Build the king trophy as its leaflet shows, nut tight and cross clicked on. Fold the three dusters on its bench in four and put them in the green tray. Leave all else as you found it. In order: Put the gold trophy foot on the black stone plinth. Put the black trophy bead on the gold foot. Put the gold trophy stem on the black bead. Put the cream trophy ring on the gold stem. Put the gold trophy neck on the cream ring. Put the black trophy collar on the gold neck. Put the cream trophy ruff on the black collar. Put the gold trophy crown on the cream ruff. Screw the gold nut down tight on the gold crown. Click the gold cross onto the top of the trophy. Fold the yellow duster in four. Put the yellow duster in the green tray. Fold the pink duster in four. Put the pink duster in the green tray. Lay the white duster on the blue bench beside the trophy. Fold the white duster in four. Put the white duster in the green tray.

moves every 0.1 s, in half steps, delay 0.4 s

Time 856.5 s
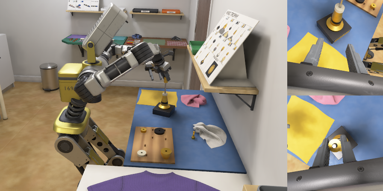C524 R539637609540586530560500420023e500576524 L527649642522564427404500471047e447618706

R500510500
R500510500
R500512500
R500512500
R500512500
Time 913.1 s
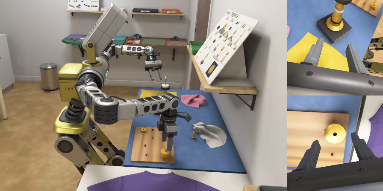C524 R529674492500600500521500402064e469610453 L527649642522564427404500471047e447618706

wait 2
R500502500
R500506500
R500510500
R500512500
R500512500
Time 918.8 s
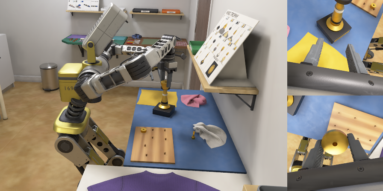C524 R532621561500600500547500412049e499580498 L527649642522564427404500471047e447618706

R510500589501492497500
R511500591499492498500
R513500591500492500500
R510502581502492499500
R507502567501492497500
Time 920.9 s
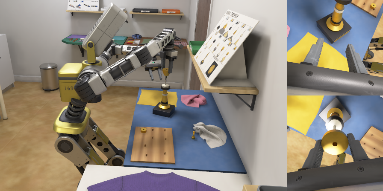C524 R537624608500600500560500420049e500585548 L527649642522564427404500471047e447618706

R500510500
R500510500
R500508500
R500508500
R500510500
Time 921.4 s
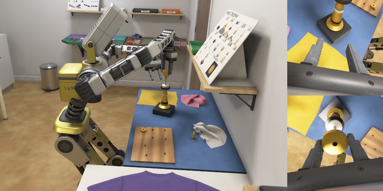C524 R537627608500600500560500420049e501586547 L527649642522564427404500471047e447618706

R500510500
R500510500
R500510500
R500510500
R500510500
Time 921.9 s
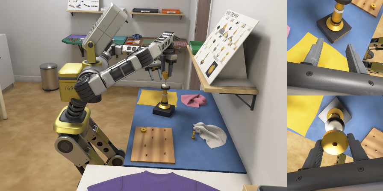C524 R537629608500600500560500420049e502587546 L527649642522564427404500471047e447618706

R500510500
R499510498
R499510498
R500510500
R500510500
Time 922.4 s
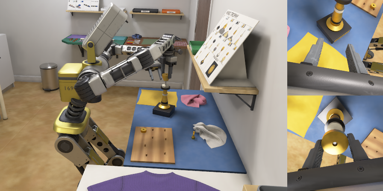C524 R537632608500600500560500420049e503589545 L527649642522564427404500471047e447618706

R500510500
R500510500
R500510500
R500510500
R500510500
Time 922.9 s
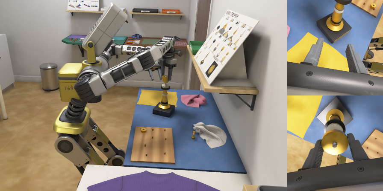C524 R537635607500600500560500420049e504590545 L527649642522564427404500471047e447618706

R500508500
R500506500
R500506500
hold
hold
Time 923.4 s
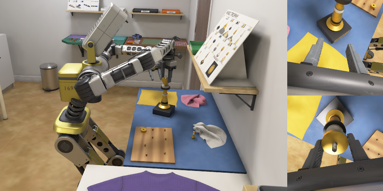C524 R537638607500600500560500420049e504591544 L527649642522564427404500471047e447618706

hold
R500500500500500500511
hold
hold
hold
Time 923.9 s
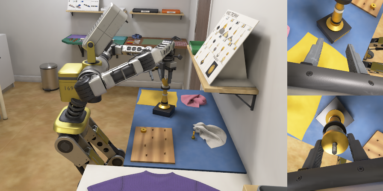C524 R537640607500600500560500420050e504591544 L527649642522564427404500471047e447618706

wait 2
R500476500
R500454500
R498444501
R498450501
R500470500
hold
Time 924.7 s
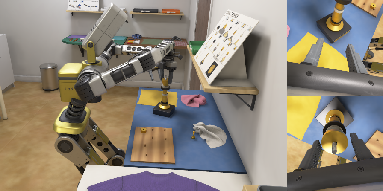C524 R537635607500600500560500420060e503589545 L527649642522564427404500471047e447618706

hold
R492500482500508500500
R481500460500516500497e510478440
R469500438500526500500
R462502428500532500497
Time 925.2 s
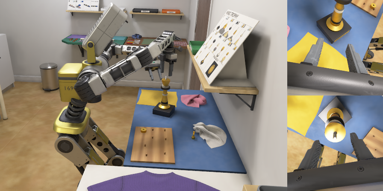C524 R537628608500600500560500420060e501587547 L527649642522564427404500471047e447618706

R460504423500534500500
R461506424501534502500
R464512430501534502500
R466518435498534501497
R469524443498534501500
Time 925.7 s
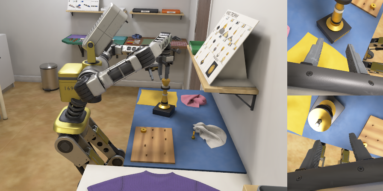C524 R530628594501600500542500409056e503580524 L527649642522564427404500471047e447618706

R471528449501534502500
R473534450501534502500
R476536453498534501496e483496455
R478538457498534501500
R476540459500534500500
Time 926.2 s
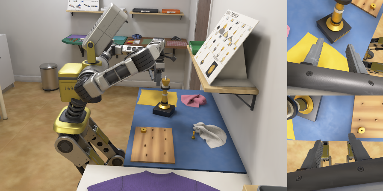C524 R520634574500600500507500400053e500579505 L527649642522564427404500471047e447618706

R476542457500534500500
R476540457500534500497
R478542459498534501500
R478544459499534503500
R476550459501534502500
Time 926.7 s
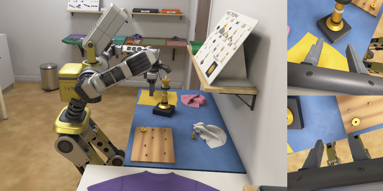C524 R513645562501600500474500403049e496579493 L527649642522564427404500471047e447618706

R476558459500532500497
R481568466500528500500
R488578475500522500500
R493576485e516524503
R496566495
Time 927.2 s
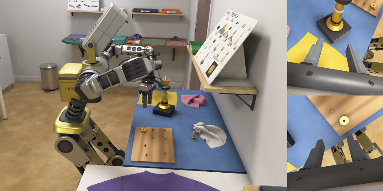C524 R507656552500600500447500415043e493583483 L527649642522564427404500471047e447618706

R500552500
R500538500
R500520500
R500506500
hold
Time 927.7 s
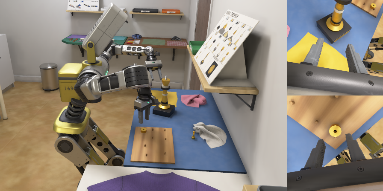C524 R505677547500600500437500422043e497590483 L527649642522564427404500471047e447618706

hold
R500502500
R500504500500502500500
R500508500
R500510500
R500510500
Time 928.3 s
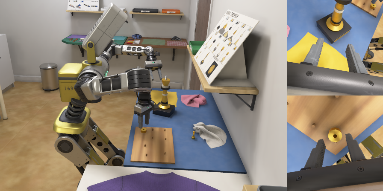C524 R505680547500600500437500422043e498591484 L527649642522564427404500471047e447618706

R500510500
R500512500
R500512500
R500512500
R500510500
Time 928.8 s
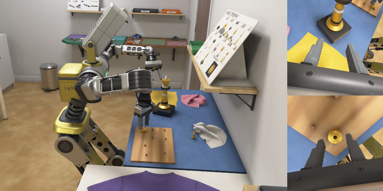C524 R505682547500600500436500423043e499593484 L527649642522564427404500471047e447618706

R500510500
R498512501
R498512501
R500510500
R502508499
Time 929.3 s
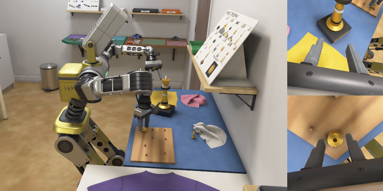C524 R505685547500600500437500423043e500594485 L527649642522564427404500471047e447618706

R500506500
hold
hold
hold
R500500500500500500493
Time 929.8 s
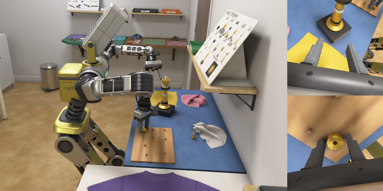C524 R505688547500600500436500423043e501596486 L527649642522564427404500471047e447618706

hold
R500500500500500500493
hold
R500500500500500500493
hold
hold
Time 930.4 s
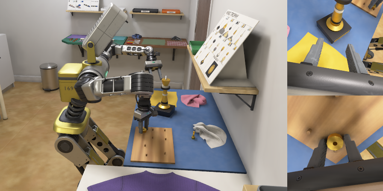C524 R505688547500600500436500423031e501596486 L527649642522564427404500471047e447618706

hold
R502478499
R502454499500498500500
R504430501500496500500e475458489
R508416504500492500500
R513410515500484500500
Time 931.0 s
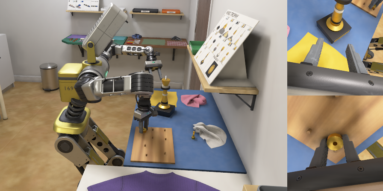C524 R505685547500600500437500423030e500595485 L527649642522564427404500471047e447618706

R518412524498476501500
R520420529498468501500
R523426532500464500500
R524428534500464500500
R524428534500464500500
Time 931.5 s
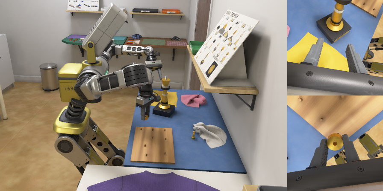C524 R508662551500600499449500414030e494585484 L527649642522564427404500471047e447618706

R521428533500464500500
R523428532500466500500
R524430534500466500500
R523434539500464500500e505480541
R526442546502464499500
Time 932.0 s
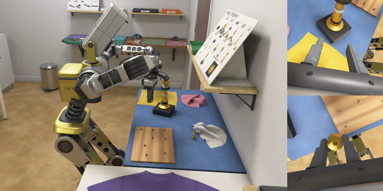C524 R514642560500600499481499402030e495579490 L527649642522564427404500471047e447618706

R530452553502464499500
R534468565500464500500
R535482575500464500500
R537492581500466500500
R538498584502468499500
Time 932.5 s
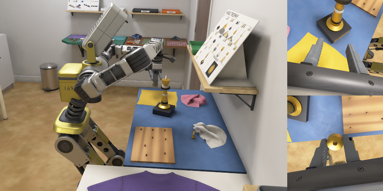C524 R521627571500600500512500401030e498576503 L527649642522564427404500471047e447618706

R539500586501468497500
R538502584501468497500
R535504577499472498500
R529508564500476500500
R520516542501484497500
